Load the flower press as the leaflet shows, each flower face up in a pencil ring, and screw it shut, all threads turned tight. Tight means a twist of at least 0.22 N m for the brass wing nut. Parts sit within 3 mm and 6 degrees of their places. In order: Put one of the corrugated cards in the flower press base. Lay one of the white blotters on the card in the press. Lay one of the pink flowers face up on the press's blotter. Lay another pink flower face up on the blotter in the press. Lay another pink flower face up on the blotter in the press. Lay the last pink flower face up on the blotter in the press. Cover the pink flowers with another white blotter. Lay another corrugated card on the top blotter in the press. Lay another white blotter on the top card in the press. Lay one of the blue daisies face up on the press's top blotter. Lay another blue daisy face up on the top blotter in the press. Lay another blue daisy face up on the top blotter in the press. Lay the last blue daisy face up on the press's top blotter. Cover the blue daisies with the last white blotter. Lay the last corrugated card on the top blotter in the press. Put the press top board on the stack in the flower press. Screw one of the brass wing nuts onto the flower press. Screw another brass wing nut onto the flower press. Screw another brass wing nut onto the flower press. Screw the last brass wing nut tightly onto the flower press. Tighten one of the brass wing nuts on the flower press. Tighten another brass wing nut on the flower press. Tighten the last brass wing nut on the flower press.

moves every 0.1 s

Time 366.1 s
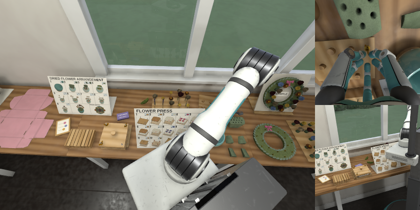C555 R611725375500600500405500467023t500480647i518494647m512516646r488516646l482494647e575575337

hold
R498499499
R497499499
hold
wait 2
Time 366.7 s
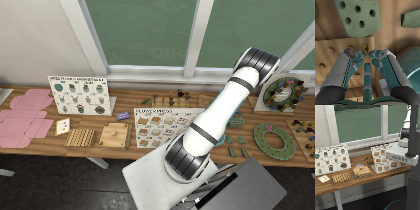C555 R610725375500600500405500468023t500480647i518494647m512516646r488516646l482494647e574575337

R505502500501495500500
R509506501501491500500
R508509500500492500500
R505511500500495500500
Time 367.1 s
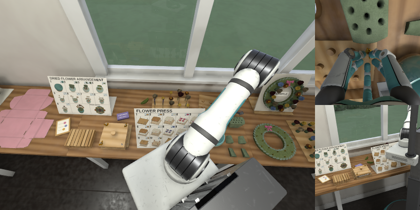C555 R613728375500600500409500459023t500480647i518494647m512516646r488516646l482494647e576578337

R501513500
R500511500
R499507499
hold
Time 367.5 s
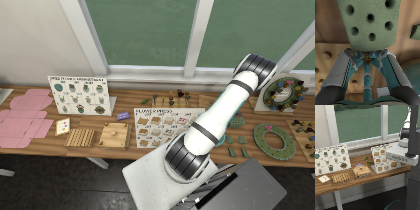C555 R614733375499600500410500457023t500480647i518494647m512516646r488516646l482494647e578582338

hold
hold
R499500500t500504500i496501500m498498500r502498500l503501500
R499501500t500505500i495501500m497497500r503496500l505501500
Rt500506500i494502500m497496500
